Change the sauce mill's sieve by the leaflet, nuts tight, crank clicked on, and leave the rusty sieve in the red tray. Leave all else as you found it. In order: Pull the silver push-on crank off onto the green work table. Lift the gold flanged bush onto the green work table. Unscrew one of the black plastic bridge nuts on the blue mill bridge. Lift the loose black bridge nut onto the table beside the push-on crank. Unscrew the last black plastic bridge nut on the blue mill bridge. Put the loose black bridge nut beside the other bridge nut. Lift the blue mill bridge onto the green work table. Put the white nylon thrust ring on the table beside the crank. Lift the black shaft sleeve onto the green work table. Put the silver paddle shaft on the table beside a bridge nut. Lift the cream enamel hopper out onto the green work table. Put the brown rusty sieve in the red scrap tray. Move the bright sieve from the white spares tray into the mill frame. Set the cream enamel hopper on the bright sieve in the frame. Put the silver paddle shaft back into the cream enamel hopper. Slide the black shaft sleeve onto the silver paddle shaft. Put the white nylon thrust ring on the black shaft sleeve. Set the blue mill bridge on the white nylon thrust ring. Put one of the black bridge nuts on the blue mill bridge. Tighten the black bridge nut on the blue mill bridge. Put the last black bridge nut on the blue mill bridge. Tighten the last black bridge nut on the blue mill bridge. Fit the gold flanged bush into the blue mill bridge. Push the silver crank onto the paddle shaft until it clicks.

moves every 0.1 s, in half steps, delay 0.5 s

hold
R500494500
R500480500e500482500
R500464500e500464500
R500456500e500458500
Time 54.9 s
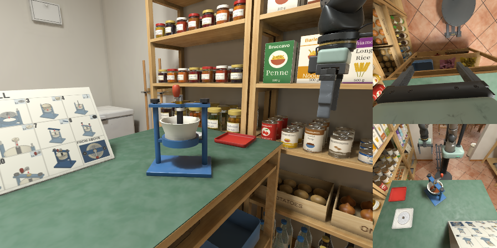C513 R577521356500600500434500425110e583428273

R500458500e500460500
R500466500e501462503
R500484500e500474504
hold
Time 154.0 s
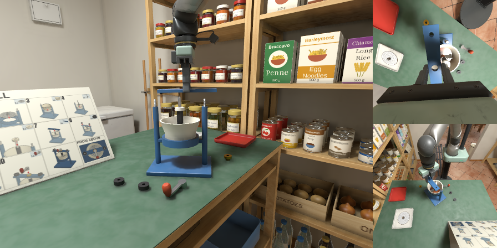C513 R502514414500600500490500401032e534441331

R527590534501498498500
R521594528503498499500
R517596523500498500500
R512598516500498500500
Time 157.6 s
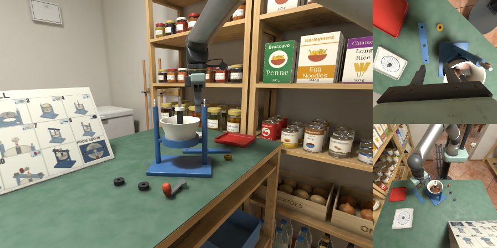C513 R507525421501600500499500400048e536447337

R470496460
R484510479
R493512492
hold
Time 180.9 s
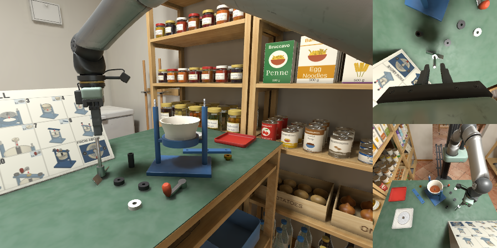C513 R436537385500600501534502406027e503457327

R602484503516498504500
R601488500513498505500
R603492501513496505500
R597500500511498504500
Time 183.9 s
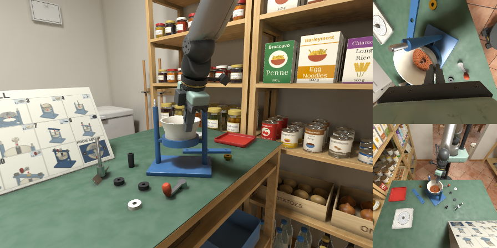C513 R498538390487594531537533413004e540424311

R499446502
R500430500
R500424500
R500422500
R498422499500502500500
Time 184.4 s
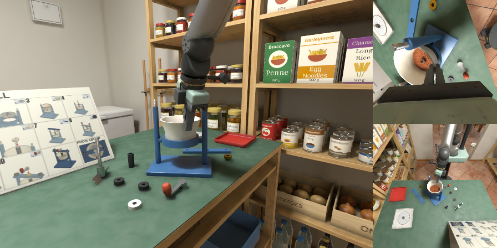C513 R498535389487594530537533413004e541423310

R493420496500506500500
R474426485502512501500
R455440470503516499500
R435468456501522498500
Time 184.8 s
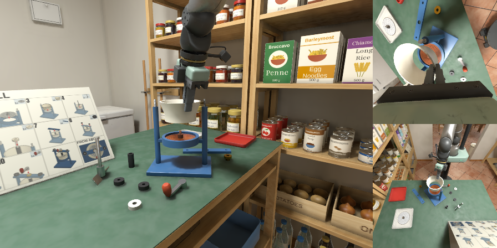C513 R498521389487594530537533413004e544420304

R421494446500526500500
R415518443500526500500
R418532442502526501500
R421542446502528501500
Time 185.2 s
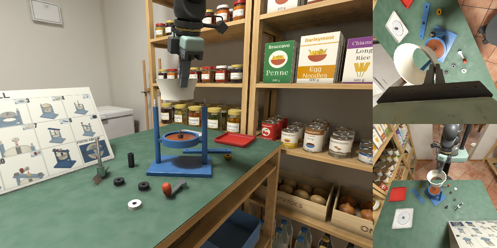C513 R495504387489594531531533411004e545417297

R423548445500530500500
R425554446499532502500
R426558449501532503500
R429560451502532501500
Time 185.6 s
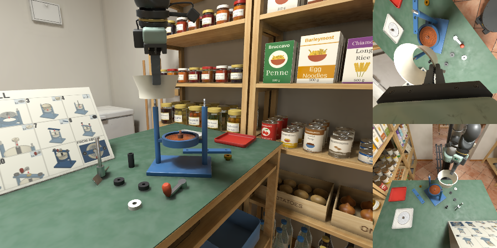C513 R475506373497594533511533406004e536418293

R432564450500532500500
R434566453500530500500
R436570454502530501500
R439576454502528501500
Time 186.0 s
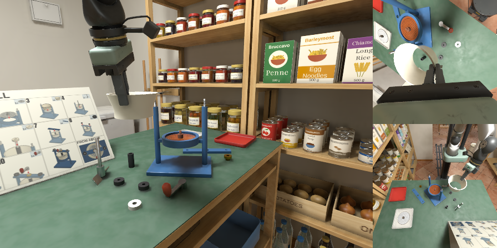C513 R458518361504594533488533406004e523423296

R443580458500526500500
R450584462500524500500
R456586468502522501500
R470582476502518501500
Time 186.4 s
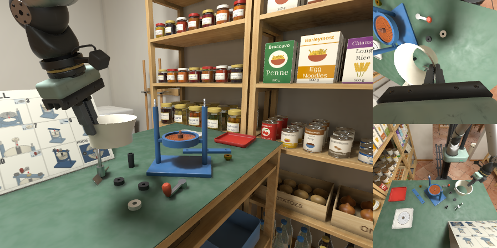C513 R443533350512594531465533412004e506432297

R485572487500514500500
R496548495
R498524499
R500508500
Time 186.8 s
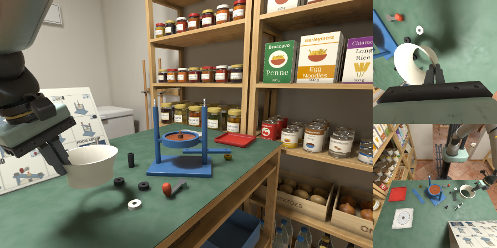C513 R432552342518594528449533421004e490445296

R500502500501500498500
hold
hold
R502500501500500500524
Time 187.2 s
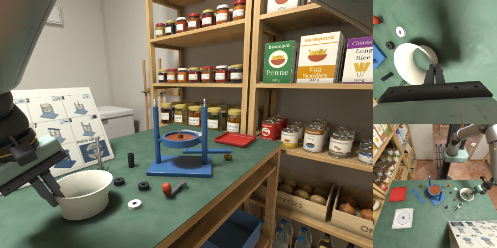C513 R430563340519594526444533424004e485452297

hold
hold
hold
hold
hold
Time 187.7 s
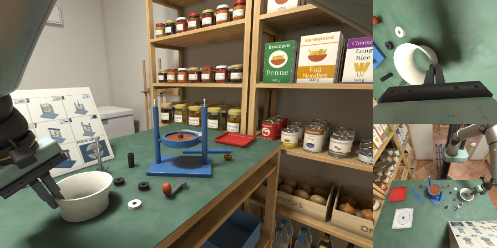C513 R430564340520594527444533424004e484453297

R498488496
R495476493
R492460491499502502500
R497450494501504503500
R516446512501510505500
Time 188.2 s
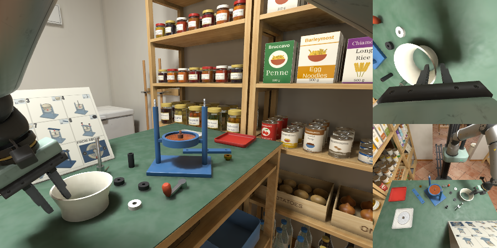C513 R430564340520594527444533424028e484453297

R539448532500518509508
R556454551499524513500
R563460559501526514500
R563466559503528515500
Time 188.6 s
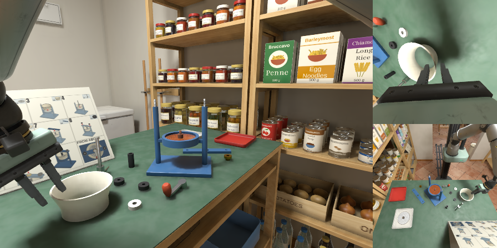C513 R429555338519594527443533425028e487449295

R563472559504530516500
R562476556505528515500
R560478557506528513500
R560480557506528513500
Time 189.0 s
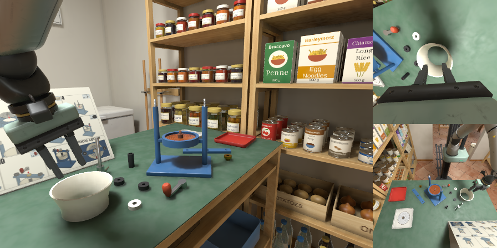C513 R440545348515596524428527436036e497439298

R560482557508528514500
R560484557508528514500
R561484558508530514500
R562486561511530513500
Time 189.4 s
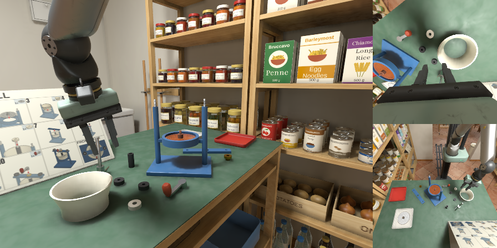C513 R454539361509596525413520455036e507432299

R564488562512528511500
R569492565510528510500
R572494568513528510500
R569500565511524509500
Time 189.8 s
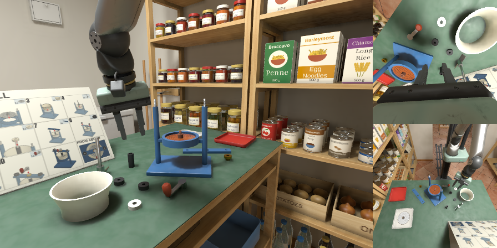C513 R467536374505595529404512476036e514429301

R562508556509520508500
R545514542507514504500
R524518523504508500500
R508510509
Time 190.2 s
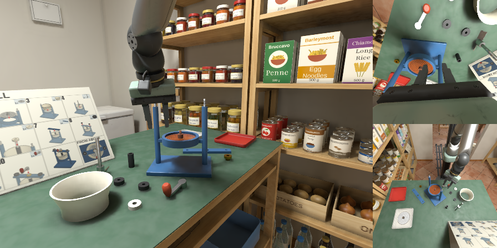C513 R480534387504593536400505496036e518428302

hold
hold
hold
hold
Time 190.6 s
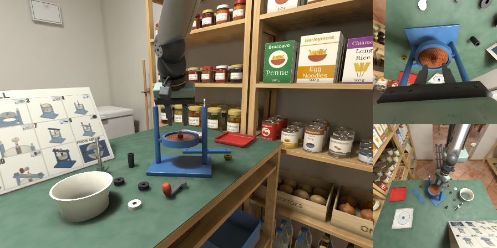C513 R492536398505591541400500510036e519429307

hold
hold
hold
hold
R500510504
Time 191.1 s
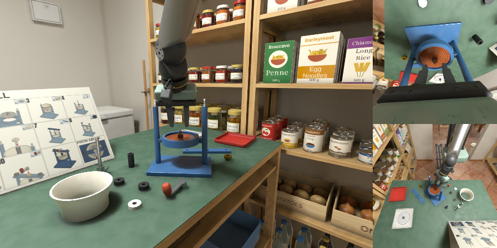C513 R493536399505591542401501511036e519430307

R501522510
R503536515
R503542520502500501500
R503534515
R501520510
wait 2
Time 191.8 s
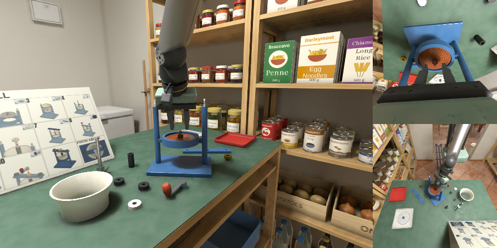C513 R493540400505591542401501511036e518431309

R500500500500500500464
hold
hold
hold
